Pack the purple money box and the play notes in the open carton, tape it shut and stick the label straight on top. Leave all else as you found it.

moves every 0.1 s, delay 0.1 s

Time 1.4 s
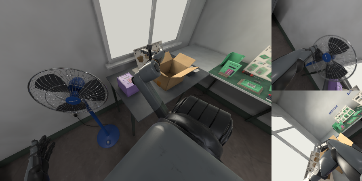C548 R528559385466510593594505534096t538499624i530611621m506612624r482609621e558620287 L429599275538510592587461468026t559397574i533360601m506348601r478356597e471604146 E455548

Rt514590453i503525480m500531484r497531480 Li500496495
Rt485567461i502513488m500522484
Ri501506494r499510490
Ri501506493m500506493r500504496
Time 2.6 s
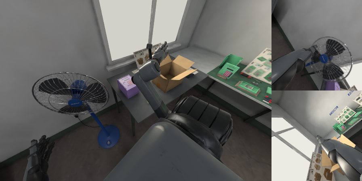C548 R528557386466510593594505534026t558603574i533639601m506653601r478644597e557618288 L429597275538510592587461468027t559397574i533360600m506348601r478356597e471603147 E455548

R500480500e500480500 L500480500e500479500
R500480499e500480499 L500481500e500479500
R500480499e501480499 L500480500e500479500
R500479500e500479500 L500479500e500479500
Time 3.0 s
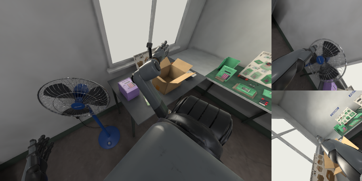C548 R528557385466510593594505534027t558603574i533640600m506653601r478644597e557618288 L429597275538510592587461468027t559397574i533360600m506348601r478356597e471603146 E455548

R500479500e500479500 L500479500e500479500
R500480500e500479500 L500479500e500479500
R500481500e501480499 L500480500e500479500
R500482500e501480497 L500482500e500479499
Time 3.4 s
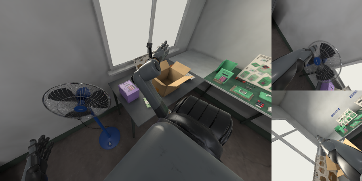C548 R528557385466510593594505534027t558603574i533640600m506653601r478644597e557618288 L429597275538510592587461468027t559397574i533360600m506348601r478356597e471603146 E455548

R500487500e503481494 L500487500e500478498
R500494500e503489495 Le500487498
hold
L500500500
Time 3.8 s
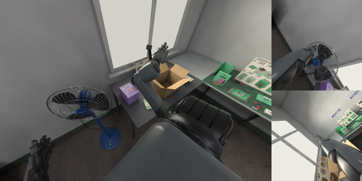C548 R528559385466510593594505534027t558603574i533640600m506653601r478644597e558620286 L429599275538510592587461468027t559397574i533360600m506348601r478356597e470604146 E455548

hold
L500499500
hold
B500500497
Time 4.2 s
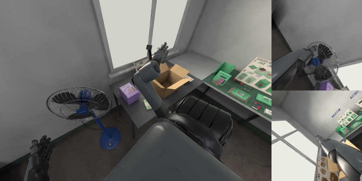C548 R528559385466510593594505534027t558603574i533640600m506653601r478644597e558620286 L429599275538510592587461468027t559397574i533360600m506348601r478356597e471604146 E455548

B499500491
B497500483
B496500475
R502499499 B495500468
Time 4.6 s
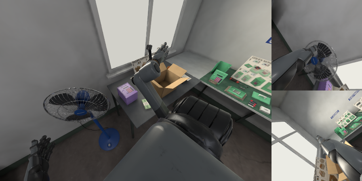C548 R528559385466510593594505534027t558603574i533640600m506653601r478644597e558620286 L429599275538510592587461468027t559397574i533360600m506348601r478356597e471604146 E455548

B494500461
R501500500 B493500455
R501500500 B492500449
L501500501 B491500444
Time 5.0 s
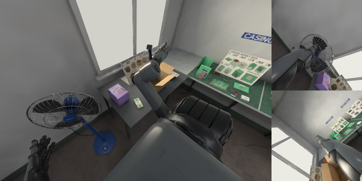C548 R528559385466510593594505534027t558603574i533640600m506653601r478644597e558620286 L429599275538510592587461468027t559397574i533360600m506348601r478356597e471604146 E455548

B490501438
B489501433
B489501429
R501500499 B488501426
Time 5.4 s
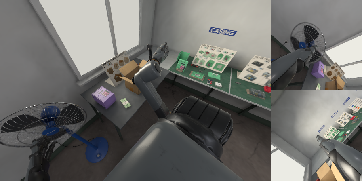C548 R528559385466510593594505534027t558603574i533640600m506653601r478644597e558620286 L429599276538510592587461468027t559397574i533360600m506348601r478356597e471604146 E455548

B488501422
R501499500 B487501420
R501499500 B487501418
B487501416
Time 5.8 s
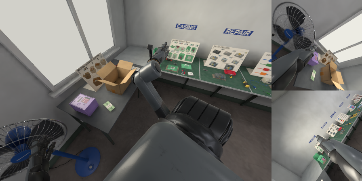C548 R528559385466510593594505534027t558603574i533640600m506653601r478644597e558620286 L429599276538510592587461468027t559397574i533360600m506348601r478356597e471604146 E455548

B487501415
B486501416
B486501417
B487501418
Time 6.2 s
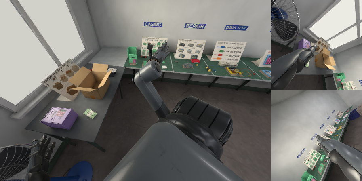C548 R528559385466510593594505534027t558603574i533640600m506653601r478644597e558620286 L429599276538510592587461468027t559397574i533360600m506348601r478356597e471604146 E455548

B488501420
B488501424
B488501427
B489501431
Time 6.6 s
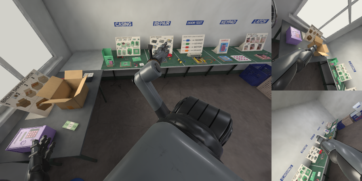C548 R528559385466510593594505534027t558603574i533640600m506653601r478644597e558620286 L429599276538510592587461468027t559397574i533360600m506348601r478356597e471604146 E455548

B490501436
B491501441
R498500500 B491501447
B492501453
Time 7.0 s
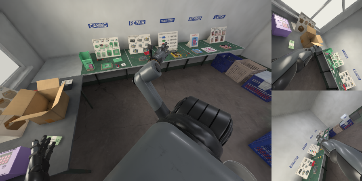C548 R528559385466510593594505534027t558603574i533640600m506653601r478644597e558620286 L429599276538510592587461468027t559397574i533360600m506348601r478356597e471604146 E455548

L499500499 B494501459
B495501465
B495501472
B497501480
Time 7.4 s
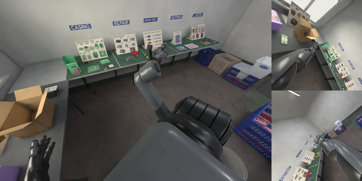C548 R528559385466510593594505534027t558603574i533640600m506653601r478644597e558620286 L429599275538510592587461468027t559397574i533360600m506348601r478356597e471604146 E455548

R499500500 B498501487
R498500500 L499500499
R498500500 B502501499
B508501501
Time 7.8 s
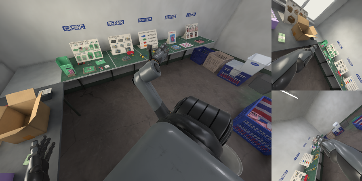C548 R528559385466510593594505534027t558603574i533640600m506653601r478644597e558620287 L429599275538510592587461468027t559397574i533360600m506348601r478356597e470604146 E455548

L499500501 B515501500
B522501498
B529500496
B535500494
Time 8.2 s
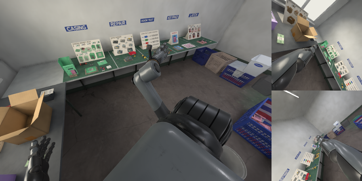C548 R528559385466510593594505534027t558603574i533640600m506653601r478644597e557620287 L429599275538510592587461468027t559397574i533360600m506348601r478356597e470604146 E455548

B540500494
B546500496
B551500496
B556499496
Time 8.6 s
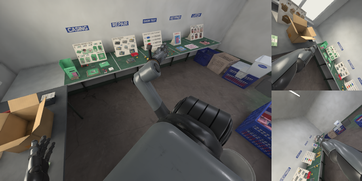C548 R528559385466510593594505534027t558603574i533640600m506653601r478644597e557620287 L428599275538510592587462468027t559397574i533360600m506348601r478356597e470604146 E455548

B560499496
B563499497
B566499498
B569499499
